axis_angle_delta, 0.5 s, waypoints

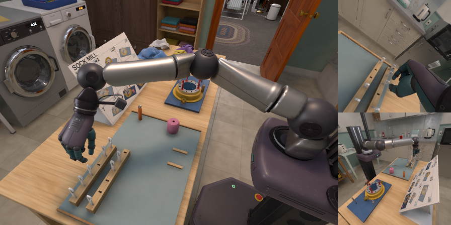R 619 318 136, 0 0 -100, -10 100 0, 5, tips 15 33 124, 16 61 126, 6 44 74, -10 40 66, -21 39 60. Base. Camera 286 516 624, 28 -69 -67, -90 -43 7

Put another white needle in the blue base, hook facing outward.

position: 0.1 1.2 -3.8; rotation: -0.04 -0.30 0.95 1.0; gripper: 0.5; thumb: 0.0 0.0 0.0; index: 0.0 0.1 0.0; middle: 0.0 0.0 0.0; ring: 0.0 0.0 0.0; little: 0.0 0.0 0.0
base: 0.0 0.0 0.0
